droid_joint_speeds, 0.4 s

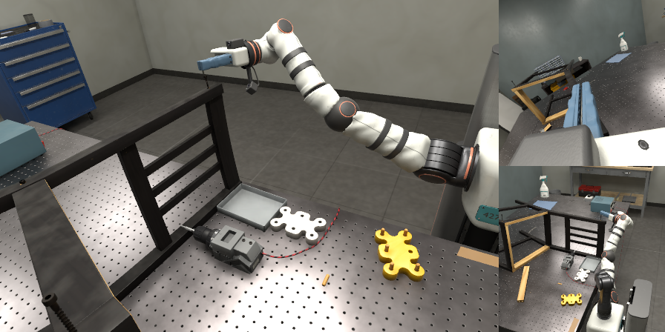R joints 142 61 40 19 -88 -37, 251 -710 385, 92 -40 4, -39 -91 -16, 3. Torso joints 509. Camera 876 -182 627, -68 -47 -56, -51 86 -10

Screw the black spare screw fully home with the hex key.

[-0.11, 0.08, 0.10, 0.22, -0.05, -0.02, 1.00, 0.000]
